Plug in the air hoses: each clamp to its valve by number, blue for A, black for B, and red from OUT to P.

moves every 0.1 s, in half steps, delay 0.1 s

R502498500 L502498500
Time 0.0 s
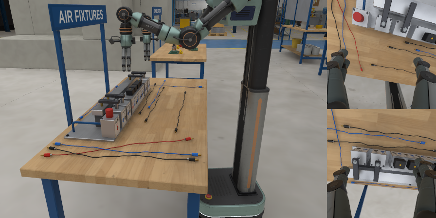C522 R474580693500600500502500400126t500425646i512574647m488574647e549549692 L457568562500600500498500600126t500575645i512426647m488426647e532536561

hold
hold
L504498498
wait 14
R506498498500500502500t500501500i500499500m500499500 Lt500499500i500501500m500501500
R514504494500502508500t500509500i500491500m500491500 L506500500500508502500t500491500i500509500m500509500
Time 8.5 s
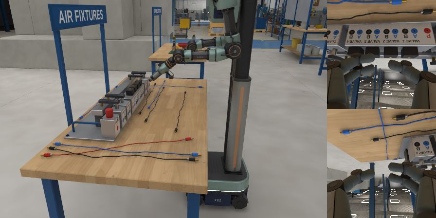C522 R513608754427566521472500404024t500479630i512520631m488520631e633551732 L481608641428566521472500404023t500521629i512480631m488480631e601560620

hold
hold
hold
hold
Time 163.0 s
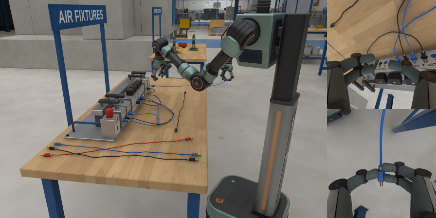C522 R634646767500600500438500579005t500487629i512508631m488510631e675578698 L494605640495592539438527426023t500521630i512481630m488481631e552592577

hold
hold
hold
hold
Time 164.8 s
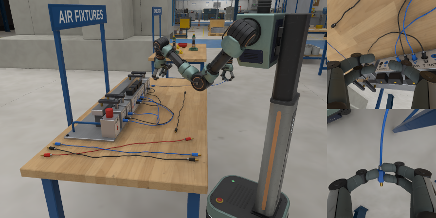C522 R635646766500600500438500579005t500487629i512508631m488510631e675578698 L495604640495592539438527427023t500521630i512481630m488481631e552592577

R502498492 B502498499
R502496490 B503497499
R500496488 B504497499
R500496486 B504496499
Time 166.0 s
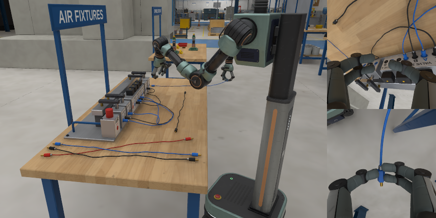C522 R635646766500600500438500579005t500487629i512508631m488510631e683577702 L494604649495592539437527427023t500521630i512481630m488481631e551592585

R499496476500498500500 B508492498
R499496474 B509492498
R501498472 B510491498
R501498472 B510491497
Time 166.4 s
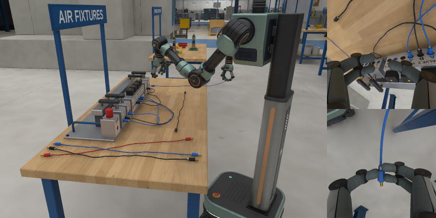C522 R635646766500600500438500578005t500487629i512508631m488510631e686576706 L493604654495592539437527428023t500521630i512481630m488481631e550592590

R499498470 B510491497
R501498470500498500500 B510491497
R501496468 B511490498
R501496468 B511490498
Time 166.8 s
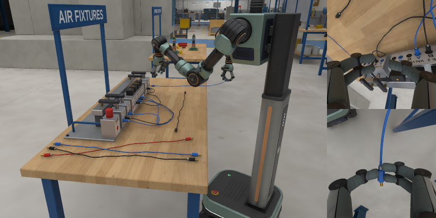C522 R636646766500600500438500579005t500487629i512508631m488510631e690574709 L492604661496592539436527428023t500521630i512481630m488481631e549592597

R499498468 B511490497
R499496468 B511490497
R501496466500498500500 B512489497
R501498464 B513489497
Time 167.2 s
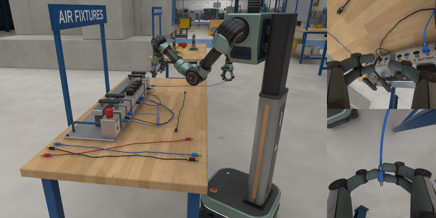C522 R635646766500600500438500579005t500487629i512508631m488510631e694571714 L492604669496592539435527429023t500521630i512481630m488481631e548592603

R501498464 B513489496
R499498464 B512489497
R499496462500498502500 B513488497
R501496462 B513488497
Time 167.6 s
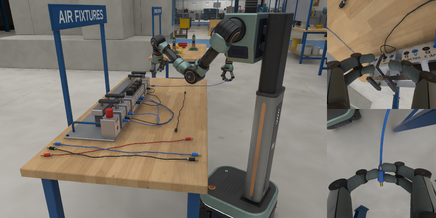C522 R635646766500600500438500579005t500487629i512508631m488510631e698567720 L491604677496592539435527429023t500521630i512481630m488481631e546592611

R501496464498498500500 B513488496
R501496464 B513488496
R501496462 B514487497
R501498462500498500500 B513488497
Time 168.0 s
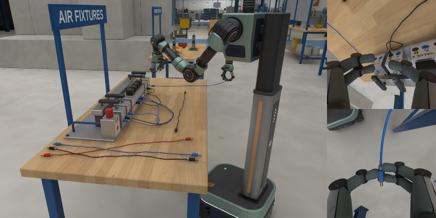C522 R636646766500600500438500579005t500487629i512508631m488510631e701562727 L491604686497592539434527430023t500521630i512481630m488481631e545592619

R499498460 B514488497
R499496460 B514488496
R501496462 B514487496
R501498462500498500500 B513487496
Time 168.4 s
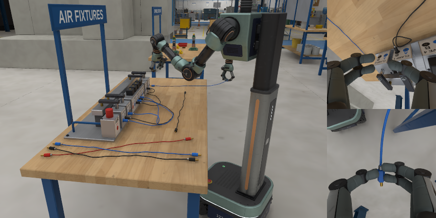C522 R636646766500600500438500579005t500487629i512508631m488510631e703557735 L490604694497592539433527431023t500521630i512481630m488481631e544592628

R501498462 B513488497
R501496462 B514488497
R501496462 B514488497
R499496462500498500500 B513488497
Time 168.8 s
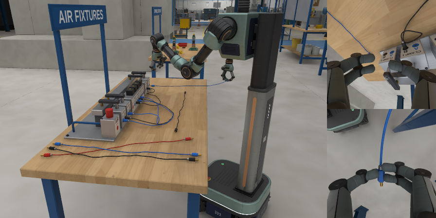C522 R636646766500600500438500579005t500487629i512508631m488510631e704552743 L490604703497592539433527431023t500521630i512481630m488481631e543592636

R501498462 B513488497
R501498462 B513488496
R501496462 B513488496
R501496464500498500500 B513488497
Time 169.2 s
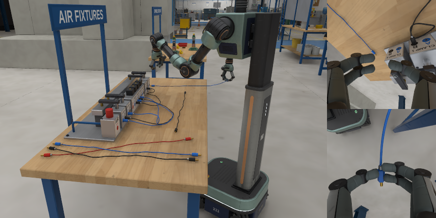C522 R636646766500600500439500579005t500487629i512508631m488510631e704549750 L489604712498592539432527432023t500521630i512481630m488481631e542592644

R501496466 B513489497
R501496464 B513489497
R499498466 B512489497
R501498464500498500500 B511489497
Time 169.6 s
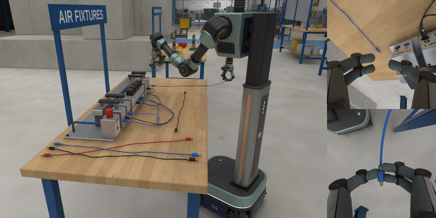C522 R636646766500600500438500579005t500487629i512508631m488510631e705548757 L489604721498592539431527432023t500521630i512481630m488481631e541592652

R501498466 B511490497
R501496468m500477483 B511490497
R499496470 B511490497
R499498472500498500500 B510490498
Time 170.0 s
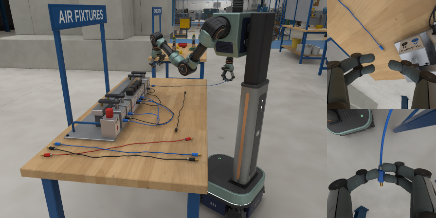C522 R636646766500600500438500579005t500487629i512508631m488510631e707552759 L489604728498592539431527433023t500521630i512481630m488481631e540592659

R501498472 B510491498
R501496472 B510491498
R501496470 B510492497
R499498472 B509492497
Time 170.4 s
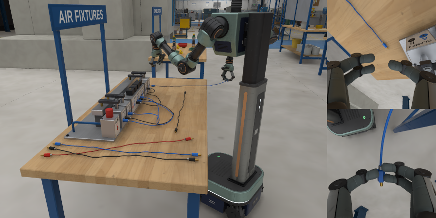C522 R636646766499600500438500579005t500487630i512508631m488510631e709556760 L489604734499592539430527434023t500521630i512481630m488481631e540592666

R501498474 B509492498
R501498476500498500500 B508492498
R501498480 B508493498
R499498480 B507494498
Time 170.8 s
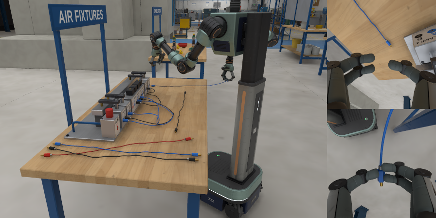C522 R636646766500600500438500579005t500487630i512508631m488510631e711560759 L489604740499592539430527434023t500521630i512481630m488481631e539592671

R499496480 B507494499
R499496480 B506495499
R501498482 B506495498
R501498484 B505495498
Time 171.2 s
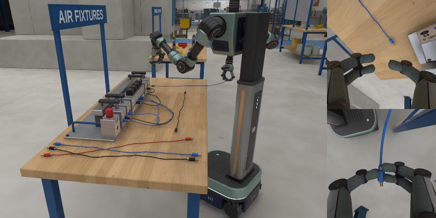C522 R636646766500600500438500579005t500487630i512508631m488510631e712564757 L489604744499592539430527434023t500521630i512481630m488481631e539592675

R500498486 B505495499
R500498488500498500500 B504496499
R500498488 B504497499
R500498488 B503497499
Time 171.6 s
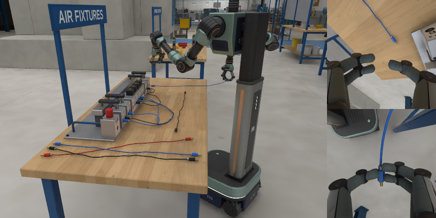C522 R636646766500600500438500579005t500487630i512508631m488510631e712567755 L489604748499592539429527435023t500521630i512481630m488481631e539592678

R502498490
R502498492 B502498500
hold
R500498496
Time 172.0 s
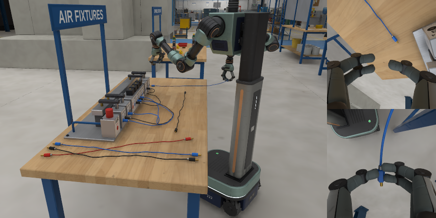C522 R636646766500600500438500579005t500487630i512508631m488510631e713568754 L489604749499592539429527435023t500521630i512481630m488481631e539592680

hold
hold
R500496496
hold
